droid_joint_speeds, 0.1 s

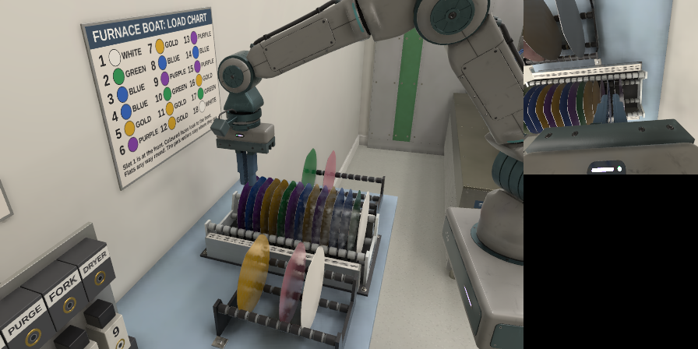R joints -25 32 -30 86 17 66 92, 611 49 205, 0 0 -100, 99 -16 1, 8. Torso joints 531. Base. Camera 404 749 572, 22 -87 -44, -97 -22 -5

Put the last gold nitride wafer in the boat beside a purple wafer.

[-0.41, -0.05, 0.05, 0.05, -0.05, -0.01, 0.46, 0.92, 0.000, 0.000, 0.000, 0.00]
